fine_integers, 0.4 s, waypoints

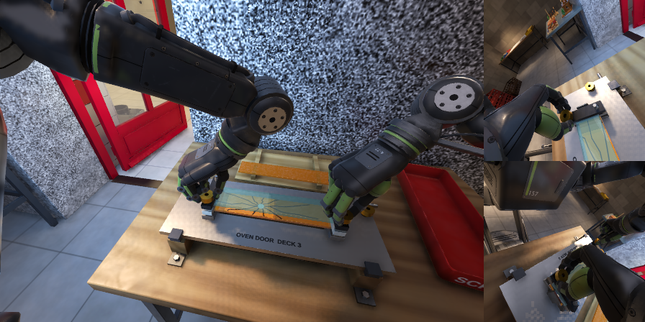R 375 -131 133, 1 1 -100, -45 89 1, 18, tips 14 31 124, 23 65 125, 5 63 125, -10 43 56, -22 42 51. L 376 141 133, 0 1 -100, 17 -98 -1, 18, tips 16 -29 124, 24 -61 125, 6 -63 126, -10 -43 56, -22 -42 51. Base. Camera 109 16 430, 79 15 -60, 18 -98 0
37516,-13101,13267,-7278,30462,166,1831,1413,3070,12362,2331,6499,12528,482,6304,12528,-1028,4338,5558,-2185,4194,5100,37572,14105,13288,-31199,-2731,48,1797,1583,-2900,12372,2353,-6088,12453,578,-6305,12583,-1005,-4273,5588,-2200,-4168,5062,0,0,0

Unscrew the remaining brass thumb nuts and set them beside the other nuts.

37334,-13275,13258,270,31355,-26,2677,1486,2703,12359,2332,6880,12517,470,6701,12532,-1056,4286,5559,-2141,4191,5106,37407,13857,13329,-31017,5040,181,2715,1570,-2500,12389,2329,-6490,12472,592,-6694,12603,-1024,-4254,5575,-2145,-4128,5089,1,-1,0
